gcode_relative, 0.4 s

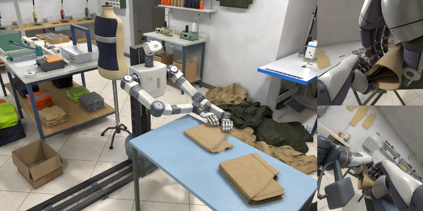R 679 163 722, 70 -4 -71, 71 -4 71, 49, tips 15 14 125, 21 77 126, 4 77 125, -13 78 122, -28 78 109. L 774 157 718, 60 -64 -49, -33 36 -87, 49, tips 15 -14 125, 21 -79 126, 4 -77 126, -13 -77 122, -27 -79 109. Base. Camera 1748 -1102 1725, -73 51 -46, 58 82 0

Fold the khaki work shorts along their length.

T1 G91 G1 X-4.5 Y-0.5 Z7.3 A0.0 B0.0 C0.0 S21.3
T1 M100 (thumb) 1.6 17.9 -3.9
T1 M100 (index) 0.0 -10.7 -1.9
T1 M100 (middle) 0.0 -5.2 -1.4
T1 M100 (ring) 0.0 -6.2 0.1
T1 M100 (little) -0.1 -7.2 0.0
T2 G91 G1 X0.5 Y-0.2 Z8.0 A0.0 B0.0 C0.0 S32.8
T2 M100 (thumb) 0.0 -5.7 -1.3
T2 M100 (index) 0.0 5.3 -0.9
T2 M100 (middle) 0.0 1.1 -0.4
T2 M100 (ring) 0.0 5.5 0.1
T2 M100 (little) 0.0 5.8 0.2
